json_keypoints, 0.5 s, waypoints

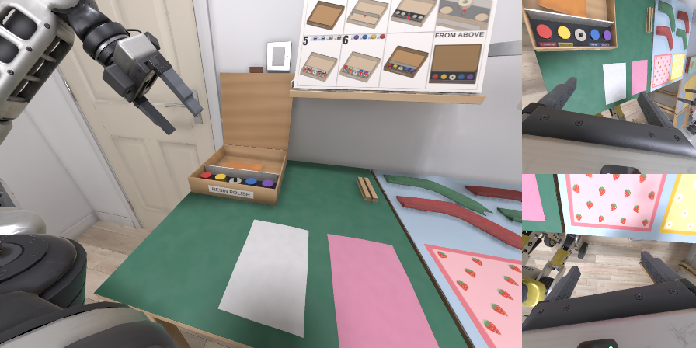R 330 -340 167, 0 0 -100, 61 -79 0, 110. L 313 378 279, 35 -43 -83, 0 -89 46, 110. Base. Head 34 32. Camera 114 50 369, 70 47 -53, 56 -83 0
{"right": {"points": [329.8, -340.7, 286.8, 290.1, -289.1, 167.0, 369.3, -391.6, 166.7]}, "left": {"points": [271.4, 430.0, 378.3, 313.1, 320.3, 308.7, 313.4, 435.5, 248.5]}, "base": [0.0, 0.0, 0.000], "head": [0.594, 0.560]}

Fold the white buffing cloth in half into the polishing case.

{"right": {"points": [329.9, -340.9, 287.0, 290.1, -289.1, 167.2, 369.6, -392.0, 166.8]}, "left": {"points": [337.6, 300.7, 298.6, 315.7, 199.7, 209.5, 380.4, 305.0, 169.1]}, "head": [0.593, 0.560]}
